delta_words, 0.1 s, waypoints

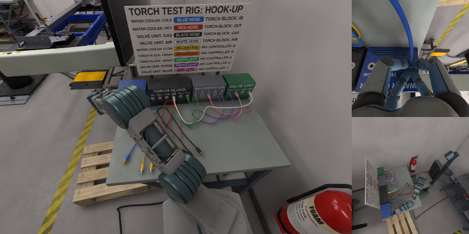R -317 600 656, -9 71 70, -77 -50 41, 9, tips 0 -19 155, 18 0 156, 0 9 152, -8 0 152. Base. Head -6 49. Camera 687, 0 75 66, 100 0 0

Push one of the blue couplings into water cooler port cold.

R left 1 away 10 tipaway 0 close 9t500527483i458500467m500470475r529500475 B500500500 E500500
